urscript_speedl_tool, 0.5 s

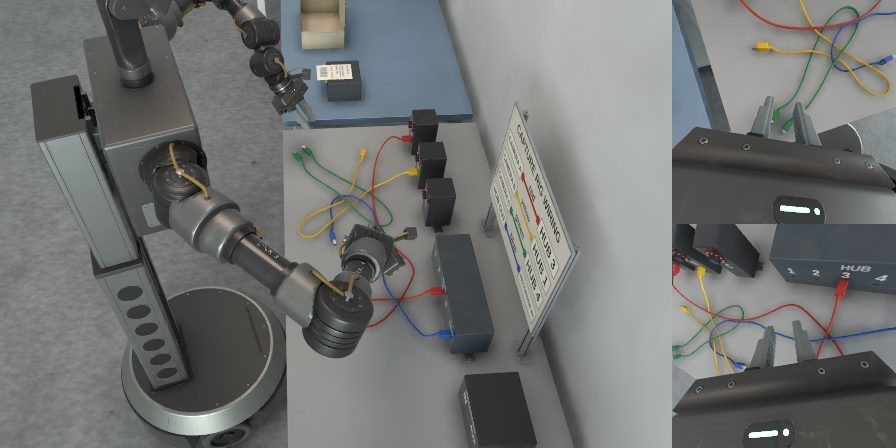R 148 1218 892, 40 79 47, 50 24 -83, 25. L -74 1222 1365, 53 82 -22, -41 2 -91, 28. Base. Camera 2139, 0 78 63, 100 0 0

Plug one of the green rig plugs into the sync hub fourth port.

speedl(in_tool([0.041, -0.235, 0.003, 0.60, -0.18, -0.30]), a=5) # right
rq_move(198) # right
speedl(in_tool([-0.086, 0.028, 0.031, -0.39, -0.07, 0.52]), a=5) # left
rq_move(191) # left
set_base([0.000, 0.000, 0.000])
